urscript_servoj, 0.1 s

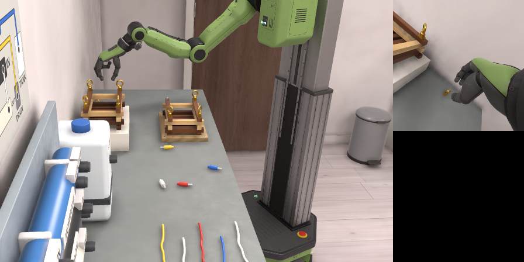R joints 41 13 75 -74 11, 697 -293 142, 9 -6 -99, 95 -28 11, 30, tips 15 24 124, 24 69 125, 6 69 126, -10 40 66. Torso joints 776. Base. Camera 1332 1433 784, -48 -76 -43, -86 51 5
servoj([0.7103, 0.2193, 1.3066, -1.2923, 0.1976])
rq_move(176)
set_thumb([0.015, 0.024, 0.124])
set_index([0.024, 0.069, 0.125])
set_middle([0.006, 0.069, 0.126])
set_ring([-0.010, 0.040, 0.066])
set_torso([0.776])
set_base([0.000, 0.000, 0.0000])

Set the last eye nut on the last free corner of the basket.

servoj([0.7202, 0.2220, 1.2414, -1.2374, 0.1955])
